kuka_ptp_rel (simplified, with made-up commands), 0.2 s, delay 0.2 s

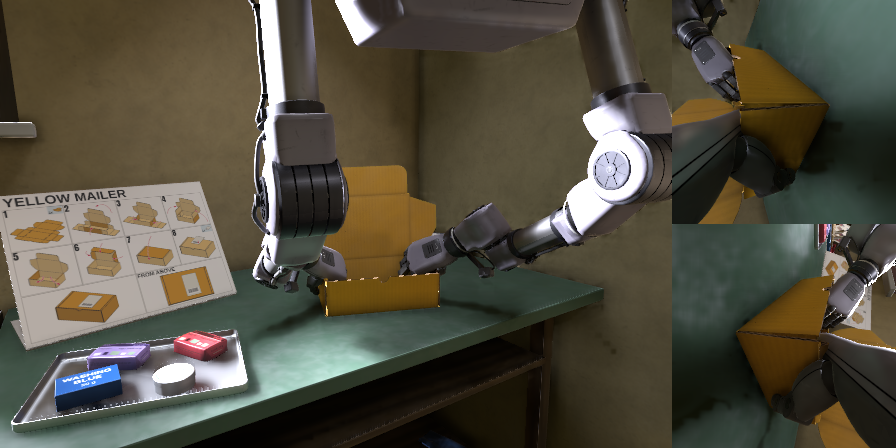R joints -27 0 90 -115 26 32, 348 -140 803, 72 -23 -66, 22 97 -10, 19, tips 15 33 123, 22 68 125, 5 66 125, -12 62 122, -31 63 109. L joints -16 -1 82 -121 42 29, 389 87 792, 73 2 -69, 7 99 10, 7, tips 14 -36 124, 21 -58 124, 5 -58 125, -12 -57 122, -30 -55 109. Torso joints 571. Base. Camera -532 334 1109, 94 -29 -17, -30 -95 -3

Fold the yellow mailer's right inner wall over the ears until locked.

R: PTP_REL {A1 -0.02, A2 0.28, A3 0.00, A4 0.30, A5 -0.01, A6 -0.03}
R: GRIP(0.0)
R: SET_thumb({thumb_x -0.8, thumb_y -3.6, thumb_z 3.0})
R: SET_ring({ring_x 0.1, ring_y -1.5, ring_z 0.0})
R: SET_little({little_x 0.2, little_y -1.5, little_z 0.0})
L: GRIP(0.0)
